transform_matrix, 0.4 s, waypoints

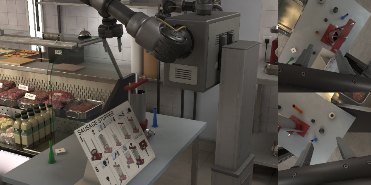R 553 -416 412, 24 29 -93, 77 -64 0, 60. L 527 -30 492, 7 -26 -96, -92 -40 4, 58. Base. Camera -587 1459 842, 52 -80 -29, -84 -54 0
right matrix: 0.592 0.769 0.241 0.553 0.712 -0.639 0.290 -0.416 0.377 0.000 -0.926 0.412; gripper: 0.060
left matrix: 0.393 -0.917 0.070 0.527 -0.882 -0.397 -0.256 -0.030 0.262 0.039 -0.964 0.492; gripper: 0.058
base: 0.000 0.000 0.000

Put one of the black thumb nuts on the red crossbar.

right matrix: 0.592 0.769 0.241 0.554 0.713 -0.639 0.288 -0.415 0.376 0.001 -0.927 0.413
left matrix: 0.573 -0.816 0.074 0.543 -0.795 -0.575 -0.193 0.068 0.201 0.052 -0.978 0.474
